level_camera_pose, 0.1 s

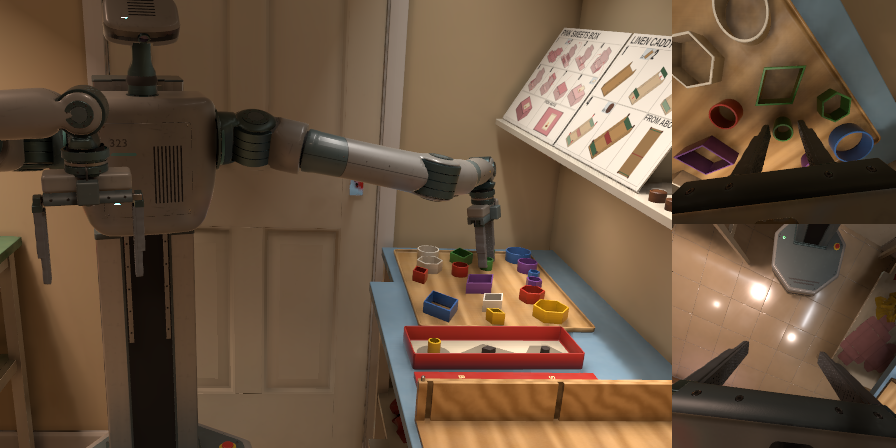R -375 420 1045, 0 100 0, 95 0 32, 128. L 449 664 1836, 14 99 -9, 52 0 85, 51. Base. Camera 694, 1 30 95, 100 -4 0
R406605511500600500595500532128 L612666709514599491552500585051 B500500500

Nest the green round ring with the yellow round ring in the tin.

L612667709
